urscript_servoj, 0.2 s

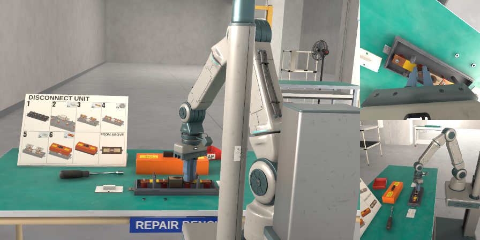R joints -21 18 4 123 -1 39 -8, 430 166 898, 0 1 -100, -55 84 1, 13. Torso joints 469. Base. Camera -860 358 1339, 98 -12 -18, -11 -99 4
servoj([-0.3653, 0.3164, 0.0615, 2.1398, -0.0213, 0.6846, -0.1391])
rq_move(225)
set_torso([0.469])
set_base([0.000, 0.000, 0.0000])

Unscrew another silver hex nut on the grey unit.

servoj([-0.3787, 0.3161, 0.0462, 2.1402, -0.0140, 0.6838, -0.0674])
rq_move(255)
set_base([0.000, 0.000, -0.0002])
